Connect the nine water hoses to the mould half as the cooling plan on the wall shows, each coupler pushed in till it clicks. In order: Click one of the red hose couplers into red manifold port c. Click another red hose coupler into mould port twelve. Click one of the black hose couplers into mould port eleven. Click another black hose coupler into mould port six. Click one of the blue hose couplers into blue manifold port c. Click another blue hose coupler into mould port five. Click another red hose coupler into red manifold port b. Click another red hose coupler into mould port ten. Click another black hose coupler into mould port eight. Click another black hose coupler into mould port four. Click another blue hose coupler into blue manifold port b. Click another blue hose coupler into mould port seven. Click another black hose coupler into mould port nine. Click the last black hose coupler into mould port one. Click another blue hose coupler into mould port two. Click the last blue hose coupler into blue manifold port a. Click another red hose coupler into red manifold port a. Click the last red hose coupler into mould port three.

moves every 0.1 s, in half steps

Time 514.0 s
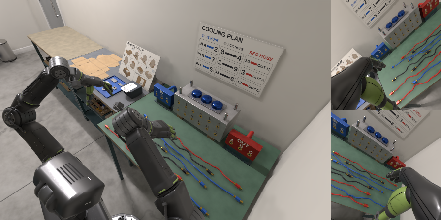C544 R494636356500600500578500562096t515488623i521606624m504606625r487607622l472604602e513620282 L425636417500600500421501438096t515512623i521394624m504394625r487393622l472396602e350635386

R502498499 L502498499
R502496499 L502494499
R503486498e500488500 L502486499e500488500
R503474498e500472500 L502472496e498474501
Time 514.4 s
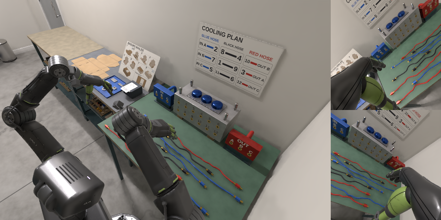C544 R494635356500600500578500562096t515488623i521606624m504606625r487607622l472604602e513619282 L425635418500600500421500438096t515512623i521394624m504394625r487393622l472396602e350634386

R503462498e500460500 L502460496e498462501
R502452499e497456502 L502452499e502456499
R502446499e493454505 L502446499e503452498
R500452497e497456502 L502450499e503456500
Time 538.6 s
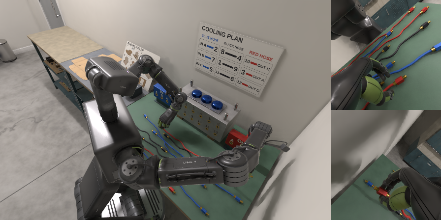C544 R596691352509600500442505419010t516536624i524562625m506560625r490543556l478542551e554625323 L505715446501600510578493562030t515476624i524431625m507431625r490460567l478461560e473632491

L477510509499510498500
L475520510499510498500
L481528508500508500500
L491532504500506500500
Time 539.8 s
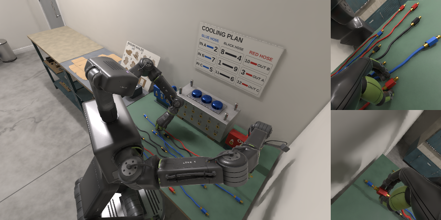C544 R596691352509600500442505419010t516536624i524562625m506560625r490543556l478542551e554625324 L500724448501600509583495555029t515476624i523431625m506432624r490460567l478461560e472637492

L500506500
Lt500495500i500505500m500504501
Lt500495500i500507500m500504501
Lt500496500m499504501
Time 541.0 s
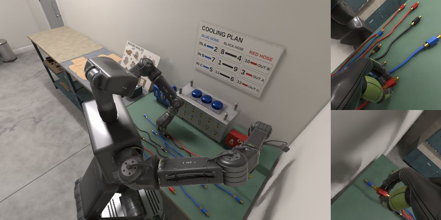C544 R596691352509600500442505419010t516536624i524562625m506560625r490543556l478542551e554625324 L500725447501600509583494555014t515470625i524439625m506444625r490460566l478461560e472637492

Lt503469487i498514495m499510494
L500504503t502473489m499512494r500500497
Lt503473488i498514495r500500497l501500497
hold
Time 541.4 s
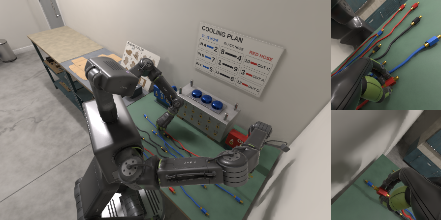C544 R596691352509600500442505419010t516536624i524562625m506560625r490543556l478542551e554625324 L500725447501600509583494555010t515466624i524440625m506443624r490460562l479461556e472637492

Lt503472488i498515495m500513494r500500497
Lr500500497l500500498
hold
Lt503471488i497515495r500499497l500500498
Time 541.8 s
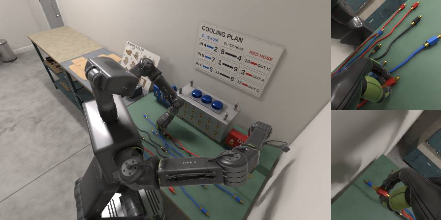C544 R596691352509600500442505419010t516536624i524562625m506560625r490543556l478542551e554625324 L500725447501600509583494555009t515466624i525441625m507443624r490460559l479461553e472637492

Rt502518493m499491495
R497496502500498500500 L498500504
R497496502503492500500 L500486503502502499500m498514494r499499499l500499499
R498496504504484499500t501519493i498490497m500491497 L498466501502504499500
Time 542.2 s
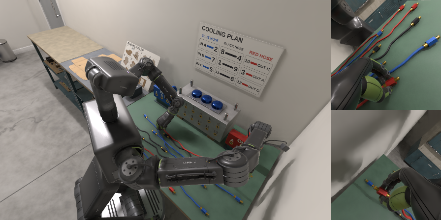C544 R596691352509600502445506417010t516536624i524562625m506560624r490543556l478542551e554625323 L501723448502600509584493554009t515467624i525441625m507443625r490459557l479460552e472636492

R498496504505476497500 L502442496502506496500
R496496505505468497500 L503430493502510496500t504470487i496515494m499514493r500499499l500499499
R496498505506464498500 L508428490502512496500
R499498506509464499500 L511434488502514496500
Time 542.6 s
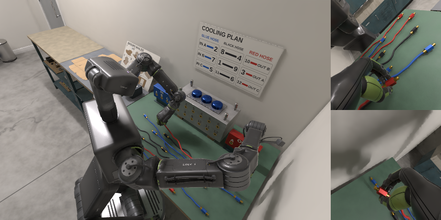C544 R596691354510599508466511406010t516536624i523562625m506560625r490543556l478542551e553623319 L502709446505599511587490548009t515467624i523441625m506444625r490458556l478459551e471629492

R500498507509464499500 L517442486501516494500
R500498507507464500500 L519448482501516494500
R499498508507464500500 L524454478503518493500
R499498506507464500500 L527460476503522493500
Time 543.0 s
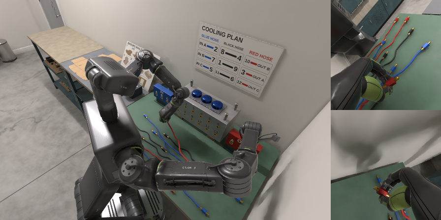C544 R597691356506598517493517402010t516536624i523562625m506560625r490543556l478542551e552621315 L507698442511599511592485536009t515467624i523441625m506444625r490458556l478459551e473623489

R499498506507464500500 L532466473503524490500
R500498507508464501500 L537472469503526490500
R500498510507464503500 L540476467502530489500
R500498510507464503500 L544480462501534487500e537484459
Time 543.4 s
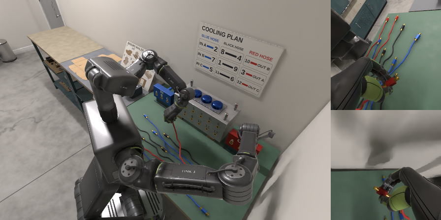C544 R597691358499597523519522404010t516536624i523562625m506560625r490543556l478542551e551621310 L516692435521597509596478515009t515467624i523441625m506444625r490458556l478459551e480619481

R499498508507466503500 L547484462501534487500e538486456
R500498507507470503500 L548488461500534486500
R500500507504474502500 L548492461498536487500
R499502508504476502500 L548494461498536487500
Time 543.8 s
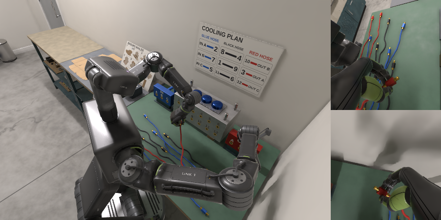C544 R597692360492596526539527412010t516536624i523562625m506560625r490543556l478542551e550622307 L528690426531595502595469490009t515467624i523441625m506444625r490458556l478459551e488617472

R497504507504478502500 L548496461496534488500
R499504506504480502500 L548498461495534486500
R499504506504482502500 L550502463495536486500
R497506507504482502500 L550506463495536486500
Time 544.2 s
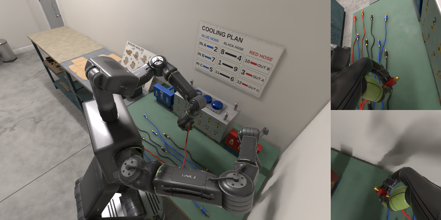C544 R598693361486595527551530420010t516536624i523562625m506560625r490543556l478542551e550623305 L539691417539592490586460467009t515467624i523441625m506444625r490458556l478459551e494619465

R497510507501482502500 L551510462494534487500
R499512506501482502500 L553516460492534489500
R500514507504480502500e501504502 L553526460492534489500
R500518507504482502500 L551534462492534489500
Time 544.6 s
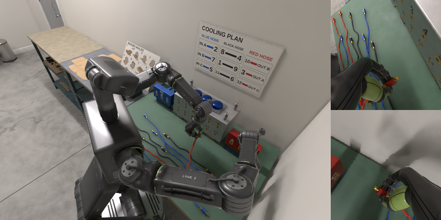C544 R598696362481594527560533427010t516536624i523562625m506560625r490543556l478542551e550624304 L550694409541588477573453451009t515467624i523441625m506444625r490458556l478459551e499623458

R497520507501484502500 L545538466493528490500e522548472
R496520505501488502500 L534538476495520493500e517560483
R498516504501492502500 L523532484497512495500e514560488
R498508501500496500500 L513524491498508497500e509548491
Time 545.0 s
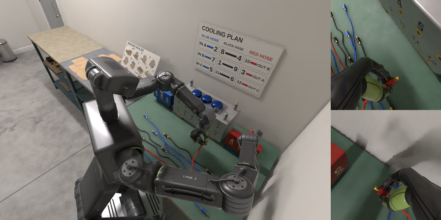C544 R598701363477594526566535434010t516536624i523562625m506560625r490543556l478542551e550626305 L559703402540585467561448441009t515467624i523441625m506444625r490458556l478459551e502635453

R497502502 L504512495e505532494
R496498501500498500500 Le504514495
R496498501
hold
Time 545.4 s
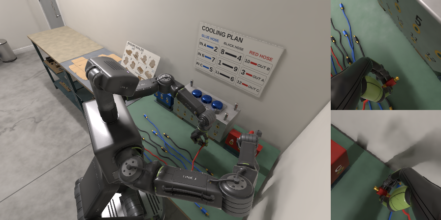C544 R598702363477594526567535435010t516536624i523561625m506560625r490543556l478542551e550626305 L560704401540585466560447440009t515467624i523441625m506444625r490458556l478459551e503639453

hold
hold
hold
R497496502 L497498502
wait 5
L497496502
hold
hold
hold
R506502513 L507502510
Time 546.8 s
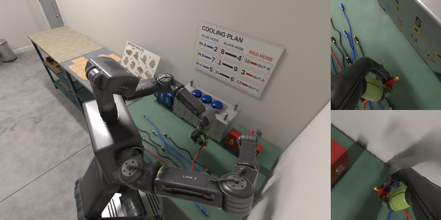C544 R598702363477594526567535435010t516536624i523561625m506560625r490543556l478542551e551626305 L560704402541585466561447440009t515467624i523441625m506444625r490458556l478459551e503638453

R516506523502500499500 L515508521500502500500e500526503
R523510533 L522512531
R526510538500500497500 L527512535499502498500
R528512539 L530512535
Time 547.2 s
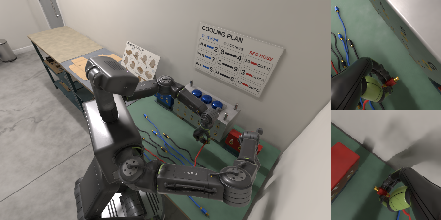C544 R602704368477594527567535435010t516536624i523561625m506560625r490543556l478542551e553628312 L564706406540585465560447440009t515467624i523441625m506444625r490458556l478459551e503642454

R529510538t503519493i499490497 L530512535502502499500
R528506537502500499500 L529506534e500532493
R526502530 L526502530e500526493
R523498526 L520502528
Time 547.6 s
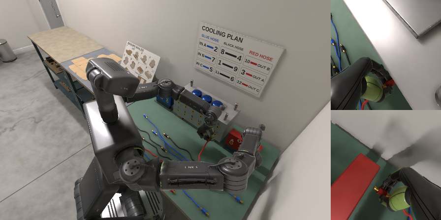C544 R609707376478594527568535435010t516535624i524561625m506560625r490543556l478542551e555633322 L571709414540585465559447439009t515467624i523441625m506444625r490458556l478459551e503647453

R519494523 L518496522499500498500
R511498516 L513498518
R506498513 L508498511
L503496505
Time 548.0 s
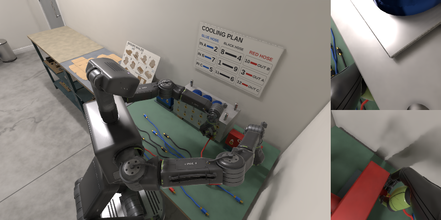C544 R613707380478594527568535435010t516535624i524561625m506560625r490543556l478542551e555634328 L575709418540585465559447439009t515467624i523441625m506444625r490458556l478459551e503647452

R501494504500500497500t504522491i498489496m499489495
Rt504525489i498488495m499487494
Rt505528487i498486495m499486493
R499496506t503528488
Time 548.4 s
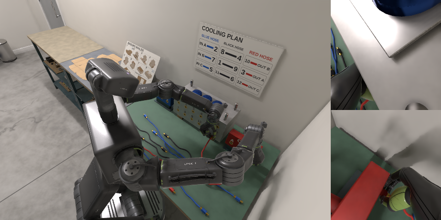C544 R613707380478594527568534435009t515536624i523561625m505560625r490543556l478542551e555634328 L575709418540585465559447439009t515467624i523441625m506444625r490458556l478459551e503647452

R497496502
R487496492
R477496482
R476496476t503524490i498488496m500488495
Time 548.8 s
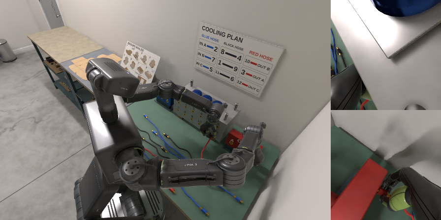C544 R611707379479594527568534435009t515536624i524561625m505560625r490543556l478542551e555633325 L575709418540585465559447439009t515467624i523441625m506444625r490458556l478459551e503647452

R479496481t503520493i498490497m500490496
R486498490
Rt502520492
Rt502521492i499489496m500489495 L497498502
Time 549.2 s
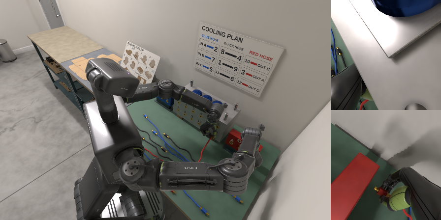C544 R609707376479594527568534435010t515536624i523561625m505560625r490543556l478542551e555632321 L575709418540585465559447439009t515467624i523441625m506444625r490458556l478459551e503647452

hold
R500496503
R506498508498500501500
R510500515497500502500
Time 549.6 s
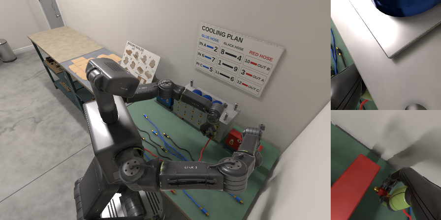C544 R610707377478594527568534435010t515535624i524561625m506560625r490543556l478542551e555633322 L575709418540585465559447439009t515467624i523441625m506444625r490458556l478459551e503647452

R514500520497502502500
R514498520
R511496516500500500500
R507498510
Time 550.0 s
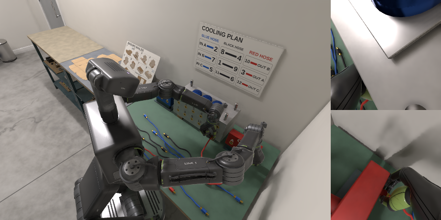C544 R613707380477594526567534434010t515535624i524561625m506560625r490543556l478542551e555635329 L575709418540585465559447439009t515467624i523441625m506444625r490458556l478459551e503647452

R501498504
hold
Rt503523491i498488496m500488495
Rt503526489i497487495m499487494
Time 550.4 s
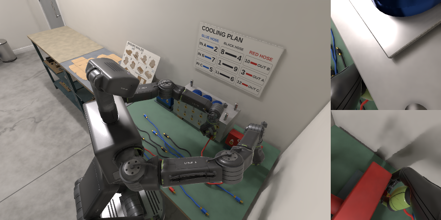C544 R613707381477594526567534434010t515535624i524561625m506560625r490543556l478542551e555635330 L575709418540585465559447439009t515467624i523441625m506444625r490458556l478459551e503647452

R500496503t504529487i497485495m499485493 L500498503
R501494509498504501500 L503498508500498500500
R504494512498506501500t504529487 L507498510498494501500
R506496515498506501500 L509496513497494502500
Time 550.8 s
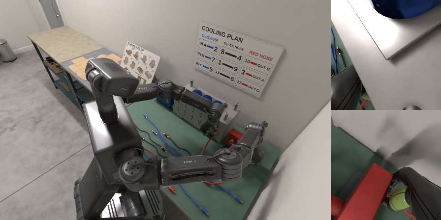C544 R614707381477594525565534433009t514536624i523561625m506560625r490543556l478542551e555636333 L576709418540585465560447440009t515467624i523441625m506444625r490458556l478459551e504647451

R506496513498506501500 L509496513498494501500
R506496515500506500500 L509496513500494500500
R509496516 L512498514
R510496518502502499500 L514498517500498497500
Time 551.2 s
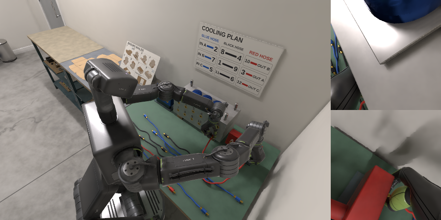C544 R615707382477594525562534429009t513536624i523560625m505560625r490543556l478542551e555637337 L577709419540585465563447443009t514466624i523440626m506443625r490458556l478459551e504648448

R510494518502504499500 L514496520502498496500
R511494519502504499500 L514496520504496495500
R512494521500504497500 L515496519504496495500
hold
